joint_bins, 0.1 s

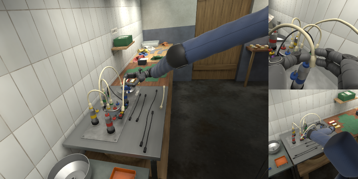R joints 73 13 121 73 -14 -102 -35, 860 -789 209, 97 24 -9, 25 -92 30, 10, tips 0 -18 158, 15 13 159, -15 16 161. Torso joints 937. Base. Camera 883 288 701, -8 -88 -47, -98 15 -12

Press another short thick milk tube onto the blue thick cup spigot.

129 127 130 128 131 130 132 0 128 128 128 128 128 128 128 128 128 128 128 128 128
